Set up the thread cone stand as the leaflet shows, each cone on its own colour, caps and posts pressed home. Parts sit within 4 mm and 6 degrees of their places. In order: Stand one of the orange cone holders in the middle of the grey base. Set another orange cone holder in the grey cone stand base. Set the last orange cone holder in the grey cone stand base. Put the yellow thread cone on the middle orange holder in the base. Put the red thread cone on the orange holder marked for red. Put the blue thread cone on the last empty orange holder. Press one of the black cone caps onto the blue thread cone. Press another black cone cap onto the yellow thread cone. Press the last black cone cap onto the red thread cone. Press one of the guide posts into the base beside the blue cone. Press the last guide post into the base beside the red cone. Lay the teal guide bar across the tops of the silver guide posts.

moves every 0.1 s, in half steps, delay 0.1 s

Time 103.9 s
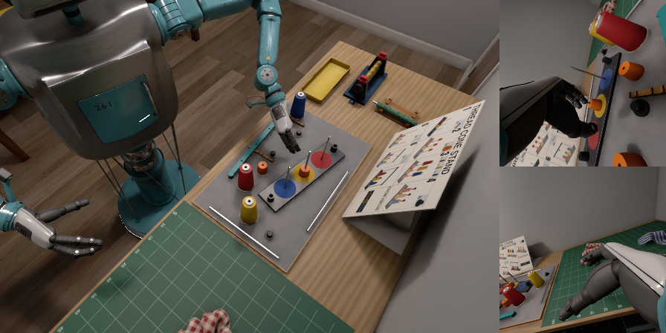C557 R409663315575550542549500413096t515488623i521606624m504606625e295658341 L536693396547586479488529595044t515483624i521423626m504423625e511621491

L506494523489478524500t500501500i500499500m500499500
L508494529488476526500
L508492531488476528500
L506494531486476527500
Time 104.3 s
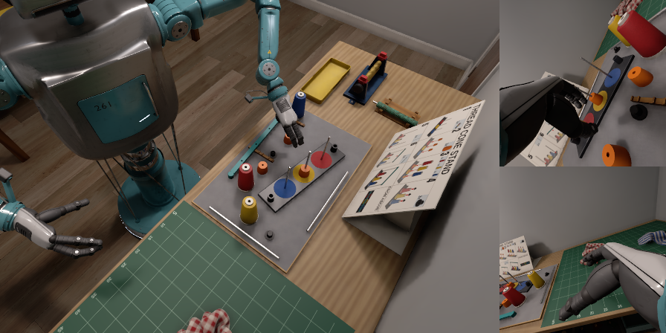C557 R409663315576550542549500413096t515488623i521606624m504606625e295658341 L537692401534592478467533588046t515484624i521423626m504423625e509617493

L506496531486474527500
L508496531488474528500
L508494529488476528500t500501500m500499500
L508494529488476528500
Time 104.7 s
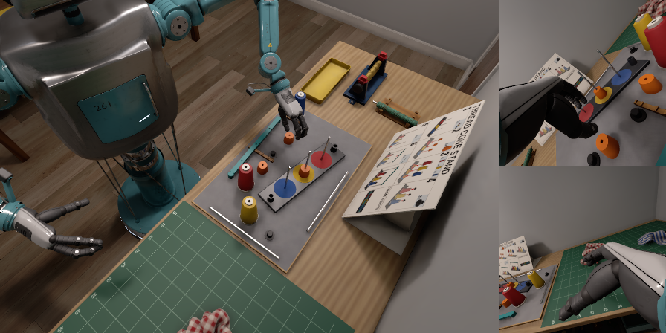C557 R409663315576550542549500413096t515488623i521606624m504606625e295658341 L537691407519595474445532577046t515484624i521423626m504422625e507610496

L506496531488476528500i500499500
L506496531488474528500
L506498531486474527500
L506502531486476527500
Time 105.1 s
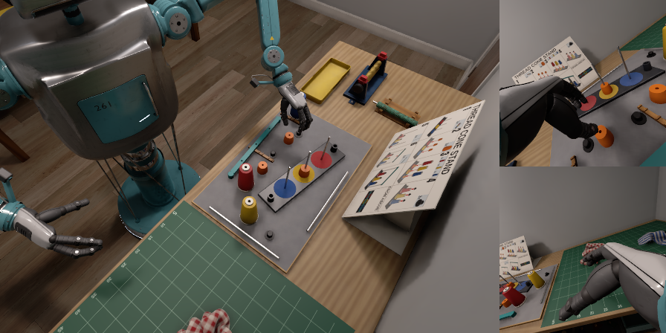C557 R409663315576550542549500413096t515488623i521606624m504606625e295658341 L538690414504594466425525561047t515484624i521422626m504422625e503606500

L504508528486476527500
L506512529488476528500
L506514529488476528500t500501500i500499500m500499500
L504514528488476528500
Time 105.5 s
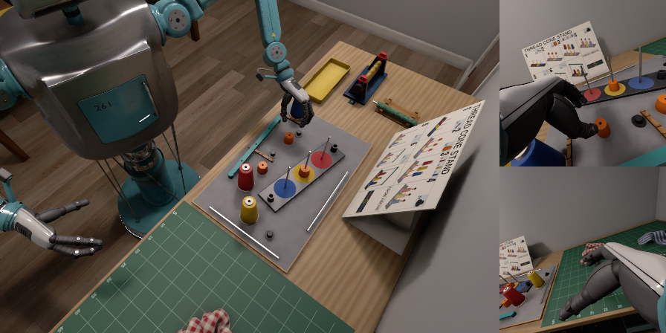C557 R409663315576550542549500413096t515488623i521606624m504606625e295658341 L539692419493590458413515547048t515484624i521422626m504422625e501606502

L505516526488476526500
L506514523489478524500
L502510515491486516500
L500504508496494507500
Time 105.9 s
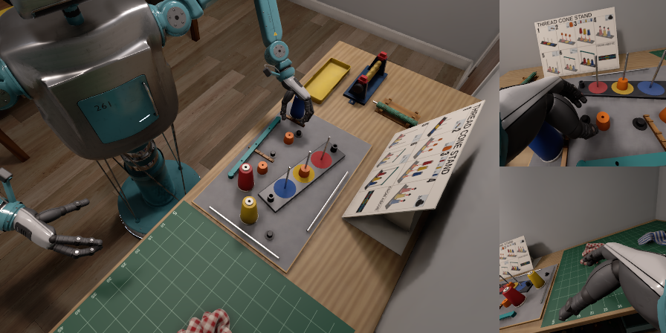C557 R409663315576550542549500413096t515488623i521606624m504606625e295658341 L540694424485584448405502531049t515485624i521421626m504421625e499608505

L499502502
hold
hold
L495522482502500501500
L491542466t500499500i500501500
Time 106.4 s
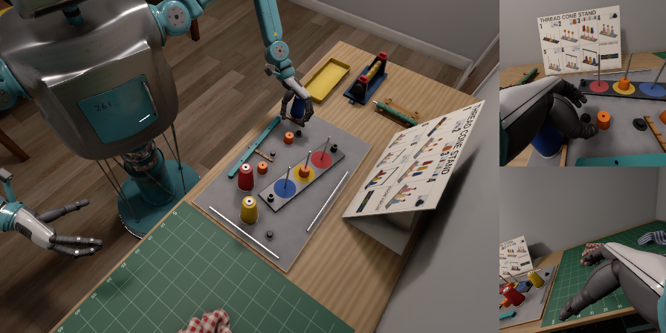C557 R409663315575550542549500413096t515488623i521606624m504606625e295658341 L540695424484583447404501530049t515485624i521421626m504421625e499609506

L489548459m500501500
L491542466t500497500i500503500m500503500
L493536475t500496500m500501500
L495528482t501488499i499507499m500503500
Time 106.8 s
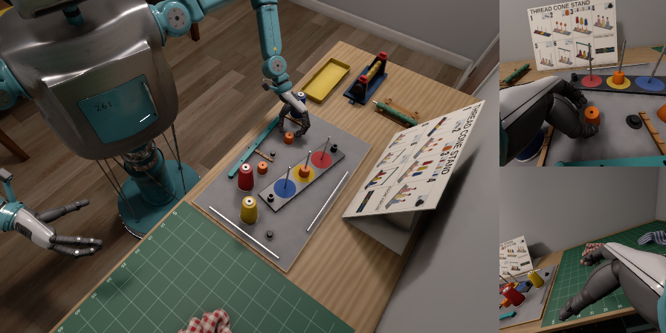C557 R409663315575550542549500413096t515488623i521606624m504606625e295658341 L537704417484584448405500530046t515484624i521423626m504422625e504617502

L497516489t500497500i500502500m500501500
Lt500502500i500499500m500501500
hold
L500500500t500498500i500503500m500502500
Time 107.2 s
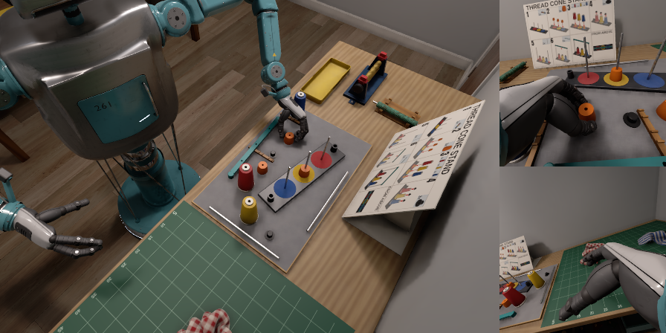C557 R409663315575550542549500413096t515488623i521606624m504606625e295658341 L537707415484584448405500530040t515480624i521425625m504424625e506621500

Lt500491500i500510500m500508500
Lt500490500i500511500m500512500
Lt500497500i500502500m500501500
Lt501487496i499507497m500502498
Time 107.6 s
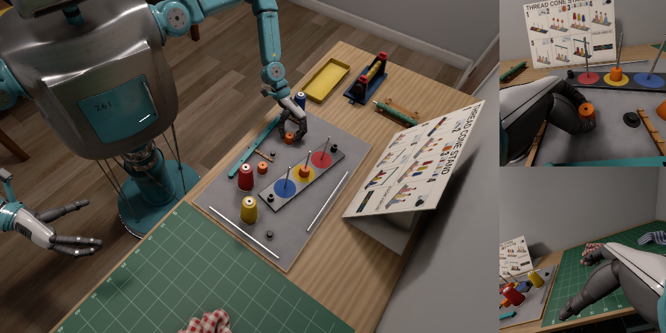C557 R409663315575550542549500413096t515488623i521606624m504606625e295658341 L537707415484584448405500530028t515475625i521432626m504431626e506621500

Lt502473490i499515494m500505497
Lt503468487i499521492m500510496
Lt503471488
Lt503470488i499523492m501511496
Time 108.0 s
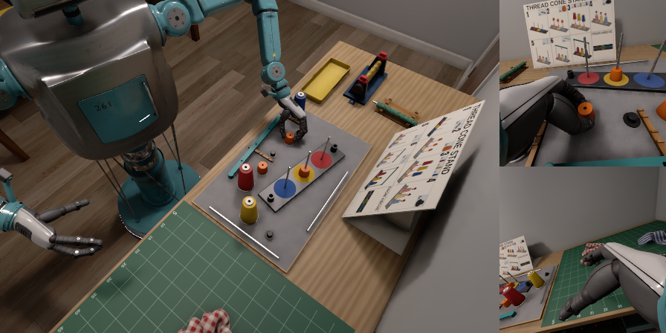C557 R409663315576550542549500413096t515488623i521606624m504606625e295658341 L537707415484584448405500530025t515471623i521431625m504430624e506621500

hold
Lt503473490i499521493m501510497
Lt502480493i500516495m500508498
L501488498
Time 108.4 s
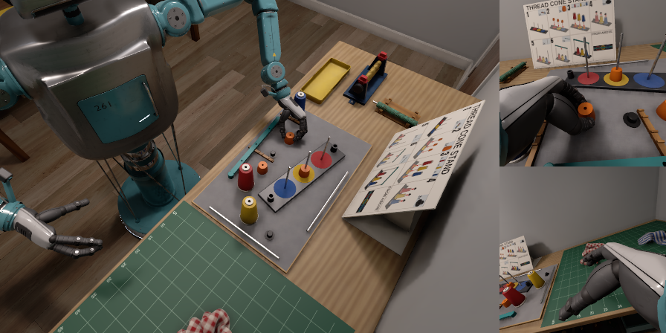C557 R409663315576550542549500413096t515488623i521606624m504606625e295658341 L537707415484584448405500530025t515472624i520432625m504430624e506621500

L500464494t502479493
L497444476500494500500i499516496
L492432450500488500500
L487432430500484500500
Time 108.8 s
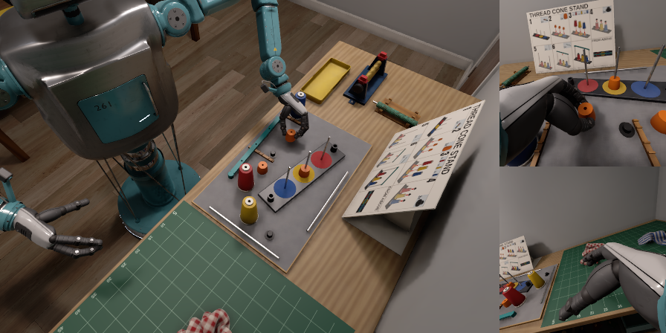C557 R409663315576550542549500413096t515488623i521606624m504606625e295658341 L537699411486584447404500527026t515472624i521432625m504431625e505618501

L488432421500482500500t503475491i499518494m500508497
L488430421500482500500t503472490i499520493m500509497
L486430421500482500500t504469488i499522492m501510497
L486430421500482500500
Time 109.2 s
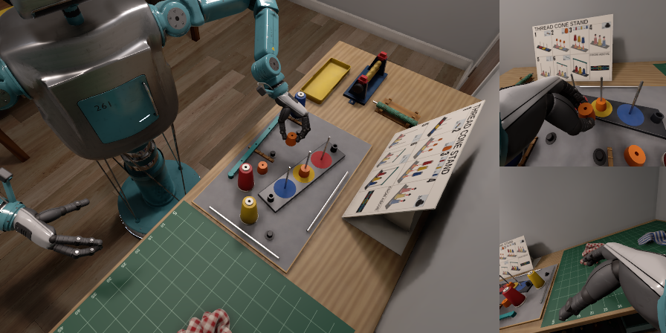C557 R409663315575550542549500413096t515488623i521606624m504606625e295658341 L534683393493584446401500513025t515472624i521432625m504431625e510629494

L488432419499482502500e527600416
L489440418500480500500e524598390
L487454411500480500500
L486476413500482500500
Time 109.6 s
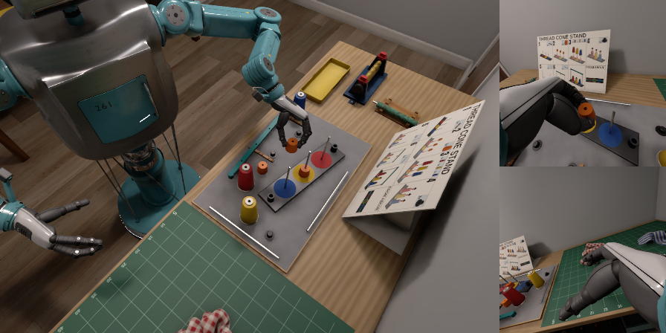C557 R410663315575550542549500413096t515488623i521606624m504606625e295658341 L532671378499584445400500501025t515472624i521432625m504431625e514644479

L486504425500484500500
L491516452501488498500
L496512478t503477492i500517495m500508497
Lt502480494i500515496m500507498
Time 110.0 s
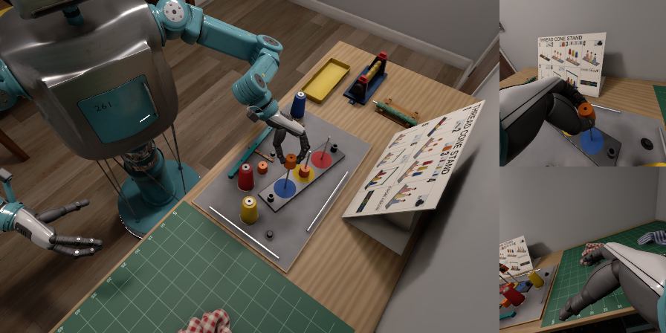C557 R409663314575550542549500413096t515488623i521606624m504606625e295658341 L529671364505584446400500491025t515472624i521432625m504431625e514654457

hold
Lm500506498
hold
L500504500503500503500
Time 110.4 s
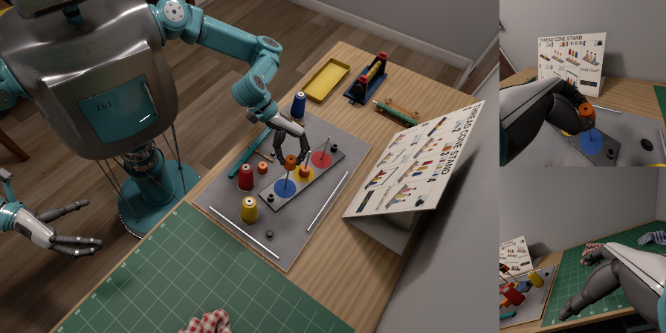C557 R409663315576550542549500413096t515488623i521606624m504606625e295658341 L529671364505584446400500491026t515473624i522433625m504431625e514655457

L500508500507500506500
L502512501507500504500t502478493i499515495m500506498
L502516501
L500518500
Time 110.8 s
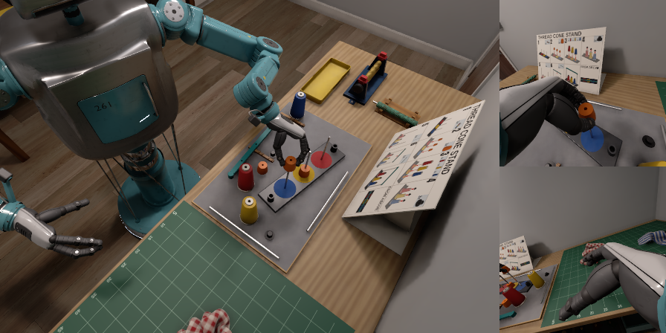C557 R409663315576550542549500413096t515488623i521606624m504606625e295658341 L529673364503586449400498491026t515473624i522433625m504431625e514655455

L500516500
L500510500
hold
hold
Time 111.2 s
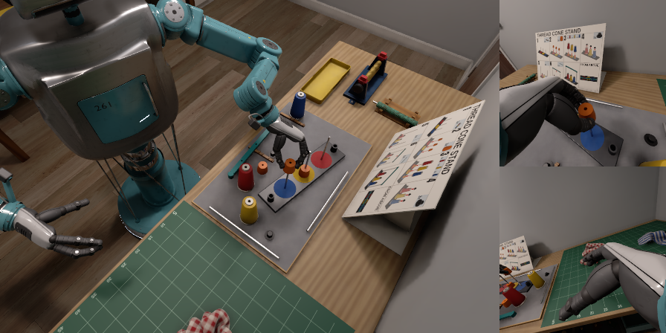C557 R409663315575550542549500413096t515488623i521606624m504606625e295658341 L529676364503586449400498491025t515473624i522433625m504431625e513656456

hold
L500530500
L500560500
L499580502e489522518
L499584502e489522516
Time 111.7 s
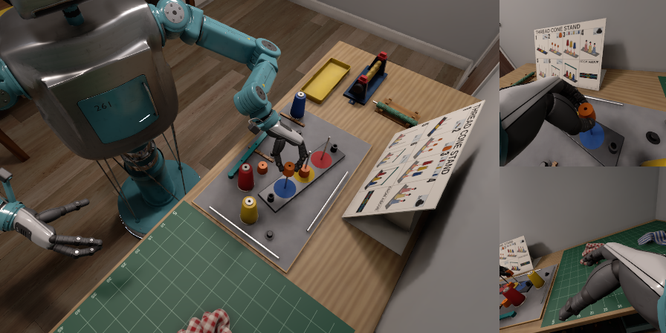C557 R409663315576550542549500413096t515488623i521606624m504606625e295658341 L529682364503586449400498491025t515473624i522433625m504431625e512658457

L500584500e486524513
L500580500t503476492i499516495m501507498
L500560500t503473490i499518494m501508497
L500540500t502481494i499512496m500505498
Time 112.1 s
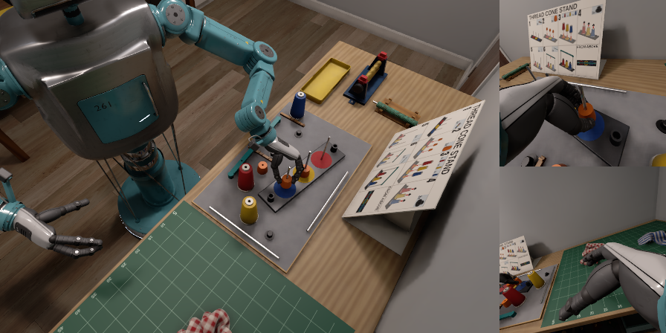C557 R409663315575550542549500413096t515488623i521606624m504606625e295658341 L529701365503586449400498491025t515473624i522433625m504431625e508664460

L500520500t501494498i500504499m500502499
Lt500501500i500499500m499500500
Lt500501500i500499500m500499500
Lt500501500i500498500m500498500
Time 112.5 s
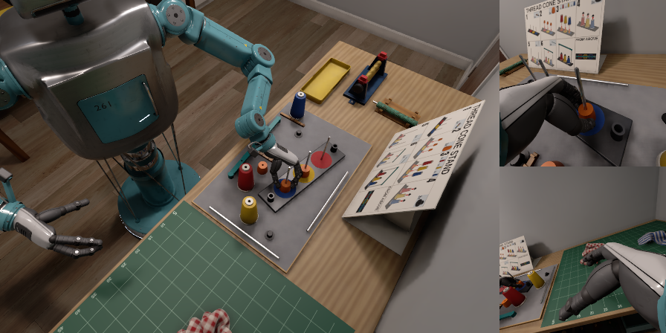C557 R409663315576550542549500413096t515488623i521606624m504606625e295658341 L529704364503586449400498491028t515475624i522431625m504431625e508665460

Lt500502500i500498500m500497500
Lt500503500i500496500m500496500
Lt500503500i500497500
Lt500503500i500499500m500499500
hold
Li499500500
hold
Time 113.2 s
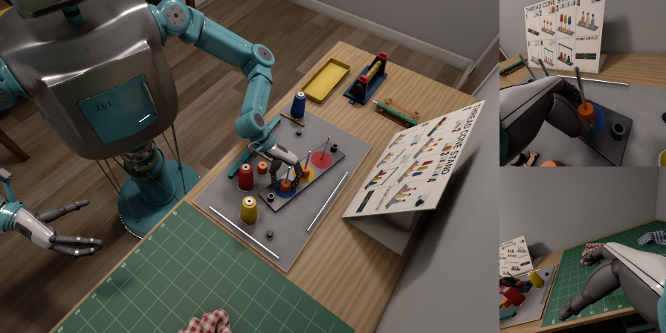C557 R409663315576550542549500413096t515488623i521606624m504606625e295658341 L529705365503586449400498491037t515479624i521427625m504426625e508665460

hold
L499482510t500503500i500497500m500498500
L498464522
L493446538500502500500
L486440548500508500500t500502500i500498500m500498500
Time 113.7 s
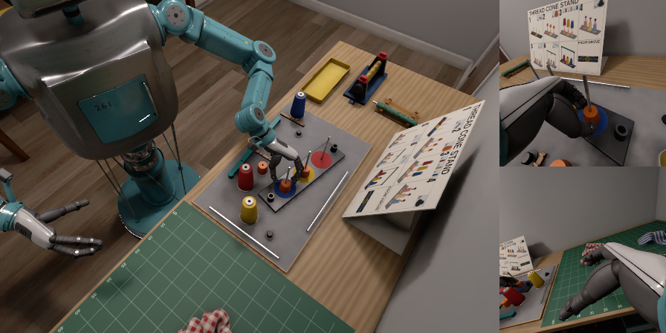C557 R409663315576550542549500413096t515488623i521606624m504606625e295658341 L529700368503586449400498491041t515481624i521425625m504425625e509664462

L468456559502520501500
L452480565504530499500t500502500i500498500m500498500e509438584
L443498567505536497500
L442504564504538499500t500502500i500498500m500498500
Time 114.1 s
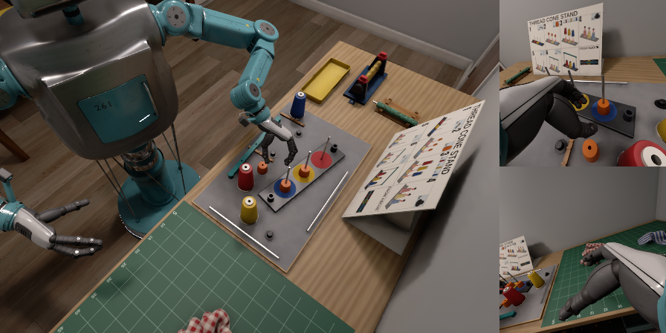C557 R409663315576550542549500413096t515488623i521606624m504606625e295658341 L521692380496587451400499507045t515483624i521423625m504423625e511654476

L452506557504538499500
L470506547504538499500t500502500
L502510530504534499500i500499500
L530510513504528499500
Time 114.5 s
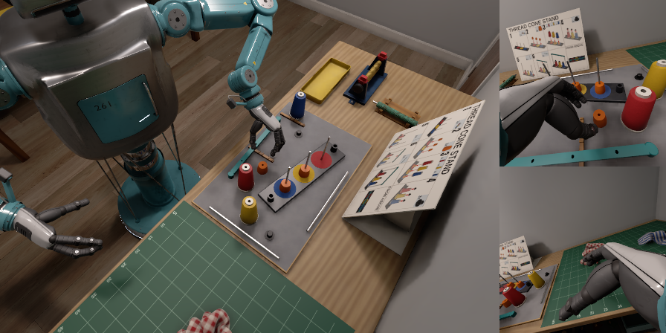C557 R409663315576550542549500413096t515488623i521606624m504606625e295658341 L513694392484588456406500534048t515485624i521421625m504421625e510638491

L529506502502516501500
hold
L502500499
hold
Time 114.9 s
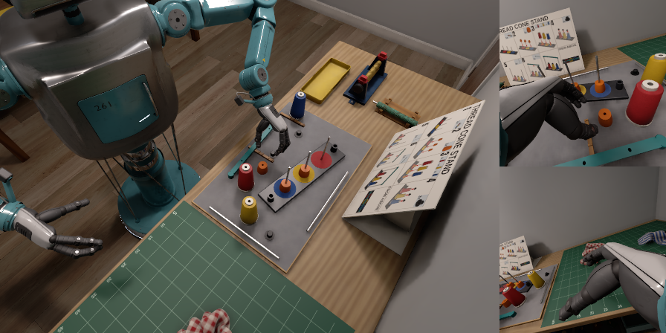C557 R409663315576550542549500413096t515488623i521606624m504606625e295658341 L517695392480589459410499543049t515485624i521421625m504421625e510633493

hold
hold
L492520483
L484540468501500498500t500499500
L482548463t501495500i500503500m501501500
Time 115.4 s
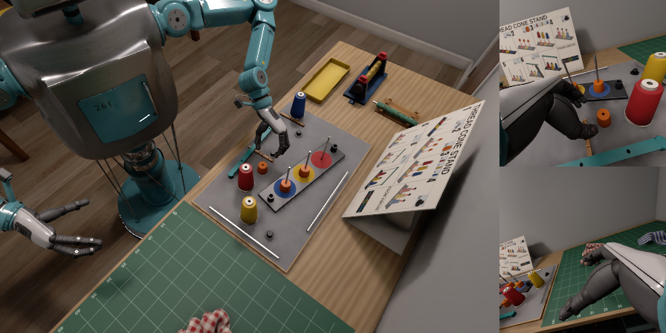C557 R409663315576550542549500413096t515488623i521606624m504606625e295658341 L516697390480589459410499543049t515485624i521421625m504421625e510635492

L486542469t500498500i500502500m501502500
L490536476t501495500i500503500m500501500
L491528481t501487498i500508499m500505499
L495516490t500499500i500501500m500501500
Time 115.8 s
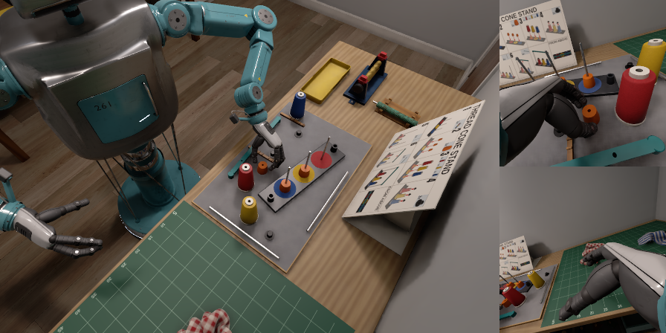C557 R409663315575550542549500413096t515488623i521606624m504606625e295658341 L513706384481589459410500543039t516479624i521425625m504423625e509649485

Lt500504501m500501501
L500500500
Lt500499500i500502500m500502500
Lt500491500i500509500m500508500
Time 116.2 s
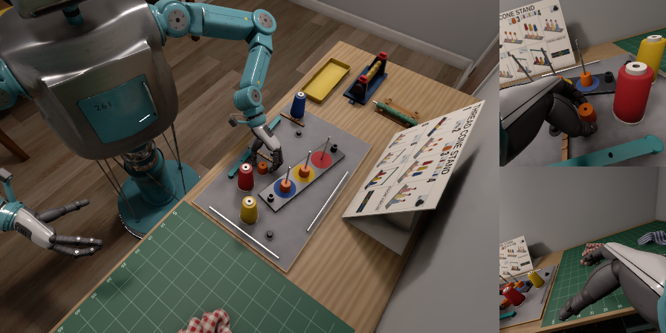C557 R409663315575550542549500413096t515488623i521606624m504606625e295658341 L512707383481589459410500543042t515482625i521424625m504424626e509650485

Lt500489500i500511500m500512500
Lt500492498i500504499m500503499
Lt501481495i500510497m500505498
Lt503469488i499518494m500508496
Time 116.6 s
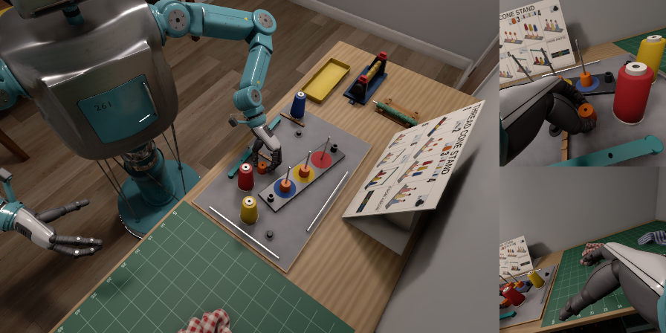C557 R409663315575550542549500413096t515488623i521606624m504606625e295658341 L513707383481589459410500543027t515474624i521431625m504431625e509650485

Lt503469488i499520493m500511496
Lt504469488i499522493m500513496
hold
hold
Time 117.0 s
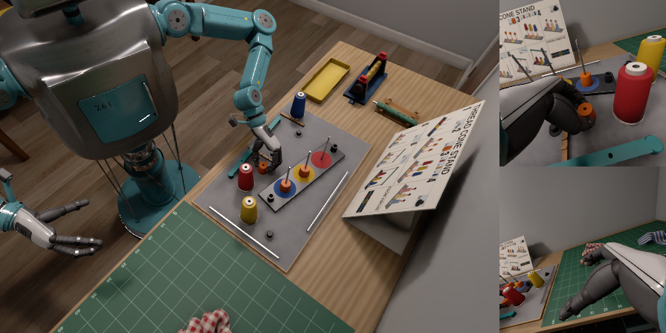C557 R409663315576550542549500413096t515488623i521606624m504606625e295658341 L513707383481589459410500543024t515471624i521432625m503431625e509650485

hold
Lt503471489i499520494m501511496
L502488501t503473490i499518494m501510496
L506464502t503474490
L520442504498498499500t502475491i499517494m501509496
L541428508
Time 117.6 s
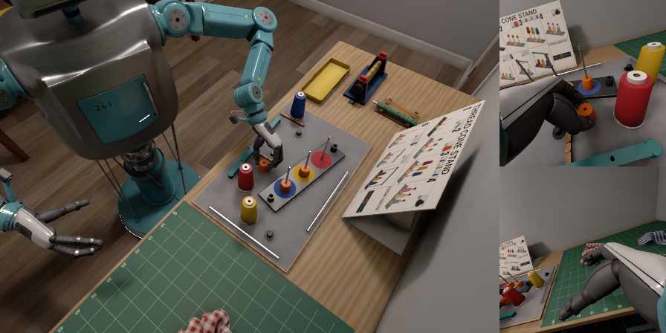C557 R409663315576550542549500413096t515488623i521606624m504606625e295658341 L514702383481589459409500542025t515472624i521432625m504432625e510648485

L563422512500496500500t502476492i499516495
L573422515t503475491
L577426514500498500500t503474491i499517495m500510497
L579430515500498500500
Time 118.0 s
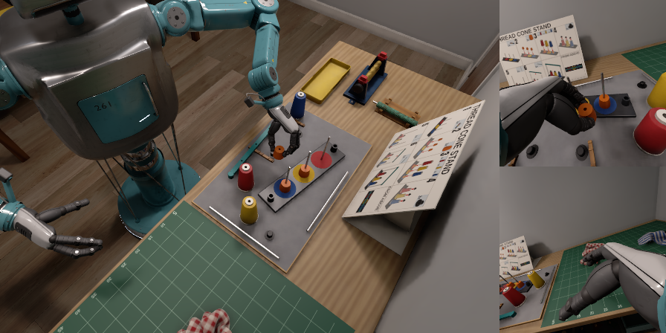C557 R409663315576550542549500413096t515488623i521606624m504606625e295658341 L527686386482589458409500540025t515472624i521432625m504432625e511638489

L583434516500496500500
L585436516
L589444518500496500500
L592458519t502476491
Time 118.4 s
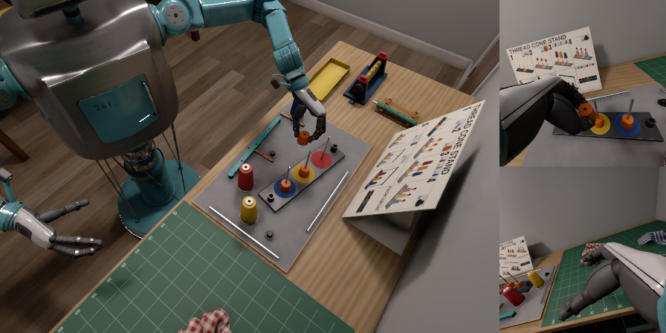C557 R409663315576550542549500413096t515488623i521606624m504606625e295658341 L544673389482589458408500539025t515472624i520432625m504432625e511632490

L587482517501496498500
L573506513
L549516510
L524512505
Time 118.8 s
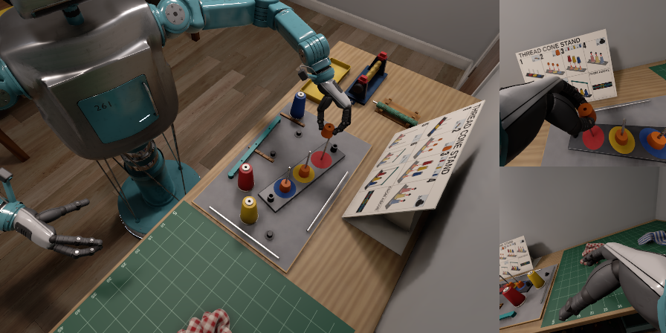C557 R409663315576550542549500413096t515488623i521606624m504606625e295658341 L561670392483589458407500537025t515472624i520432625m504432625e513634487

Lt503475491i500518494
hold
hold
hold
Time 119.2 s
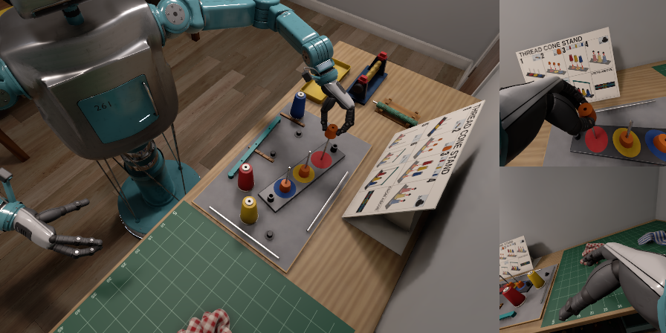C557 R409663315576550542549500413096t515488623i521606624m504606625e295658341 L563671392484589458407501537025t515472624i521432625m504432625e513635486

L498504499504500501500
L499508498508500502500
L499514498
L500516500
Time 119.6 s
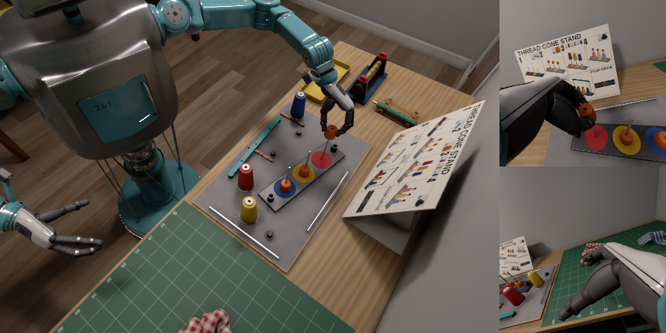C557 R409663315576550542549500413096t515488623i521606624m504606625e295658341 L562672392483590461407499537025t515472624i521432625m504432625e513636485

L500516500
L500514500
L500512500
hold
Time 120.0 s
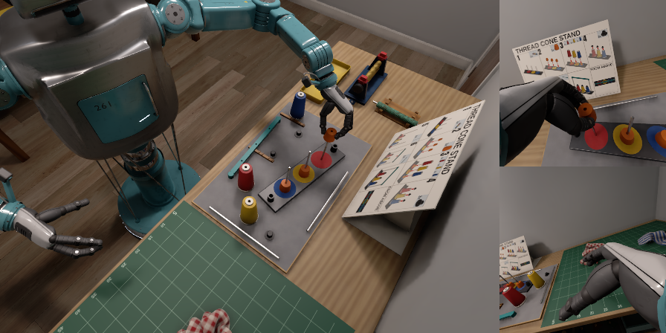C557 R409663315575550542549500413096t515488623i521606624m504606625e295658341 L562675392483590461407499537025t515472624i521432625m504432625e513636485

hold
hold
L498530499
L498560499e501506498
L500580500e499514498
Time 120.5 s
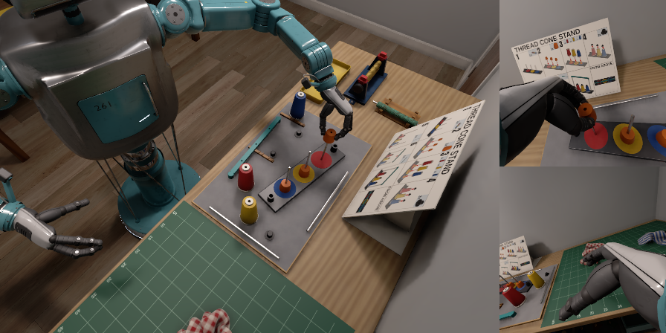C557 R409663315576550542549500413096t515488623i521606624m504606625e295658341 L562677392483590461407499536025t515472624i522432625m504432625e513637485

L499584502
L498584501
L498580499
L498564499
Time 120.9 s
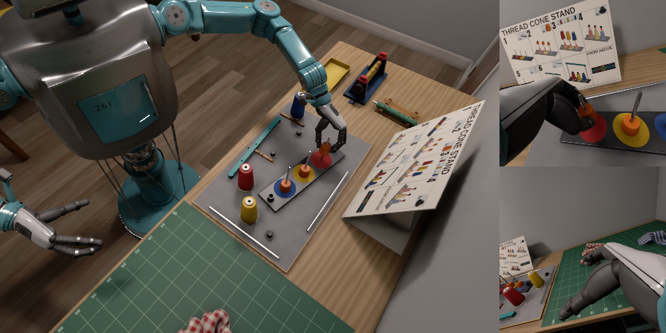C557 R409663315575550542549500413096t515488623i521606624m504606625e295658341 L562694392483590461407499537025t515472624i522432625m504432625e513641484

L498542499t502481494i499513496m501508497
L498522501t501493499i500505499m500503499
Lt500501500i500499500m500499500
L500502500t500501500i500499500m500499500
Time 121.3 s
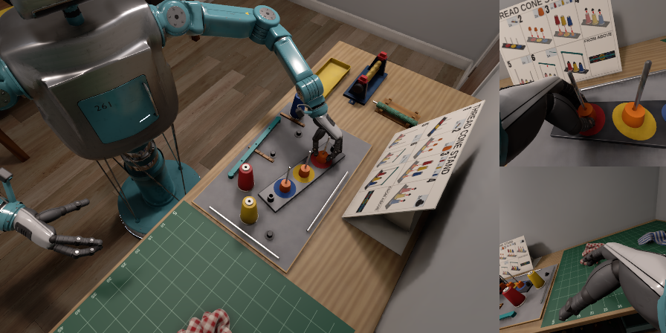C557 R409663315575550542549500413096t515488623i521606624m504606625e295658341 L562704392483590461407499537025t515472624i522432625m504431625e512645482

Lt500501500i500498500m500498500
Lt500502500i500498500m500498500
Lt500504500i500497500m500496500
hold
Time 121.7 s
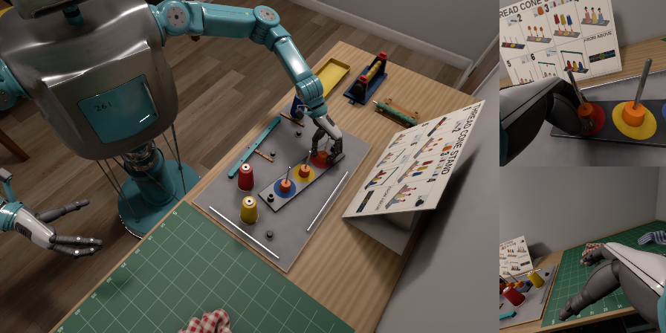C557 R409663315575550542549500413096t515488623i521606624m504606625e295658341 L562704392483590461407498537032t515476624i522428625m504428626e512645482

L500498500t500503500i500499500m500499500
Li500501500m500501500
hold
hold
L502486507t500503500i499497500m500497500
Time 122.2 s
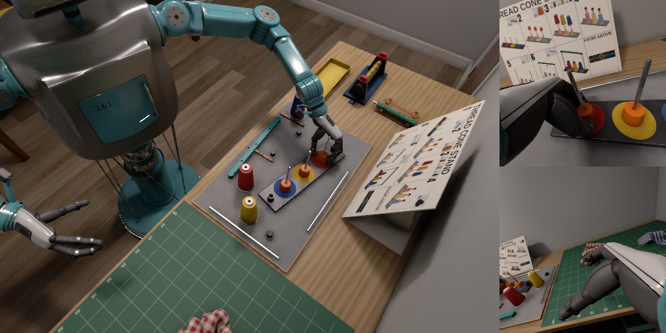C557 R409663315576550542549500413096t515488623i521606624m504606625e295658341 L562704392483590461407499537035t515478624i522428625m504427626e512645482

L507470512m500498500
L510448522t500503500i500497500m500497500
L509430526t500503500i500498500
L510410522499498502500i500498500m500498500
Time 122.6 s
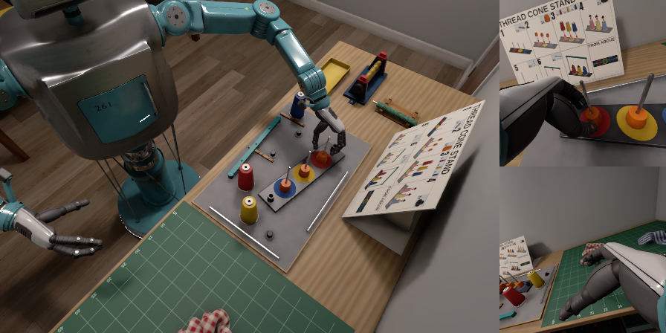C557 R409663315576550542549500413096t515488623i521606624m504606625e295658341 L564697396483590461407499536041t515481624i521425625m504425626e512642485

L504398514499496502500t500502500i500498500m500498500
L496392501498496501500t500502500i500498500
L482396489496494499500t501502500i500498500m500498500
L456420466496494499500t501502500i500498500
